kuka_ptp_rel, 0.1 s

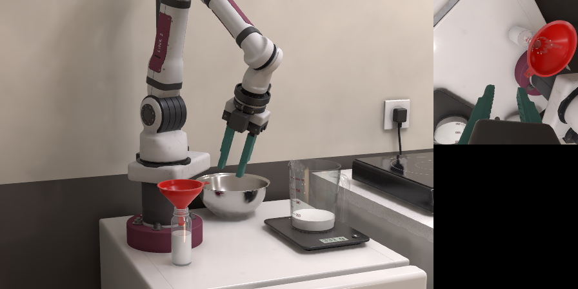R joints 22 5 125 -22 85 44, 190 -67 202, -33 17 -93, -94 0 34, 31. Camera 742 -1368 524, -40 90 -19, 91 41 0

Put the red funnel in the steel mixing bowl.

PTP_REL {A1 0.66, A2 0.13, A3 0.33, A4 -2.80, A5 0.10, A6 0.49}
GRIP(31.3)
